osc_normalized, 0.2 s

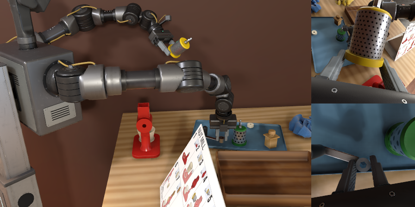R 655 -438 46, 19 16 -97, 66 -75 0, 27. L 622 -181 406, -4 -80 -60, -99 -7 15, 64. Base. Camera -409 -1165 769, 62 67 -40, 72 -69 -4

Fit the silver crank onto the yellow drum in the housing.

[0.000, -0.002, 0.094, 0.000, 0.000, 0.000, 0.99, -0.071, -0.146, -0.014, -0.144, 0.137, -0.176, 0.01, 0.000, 0.000, 0.000]
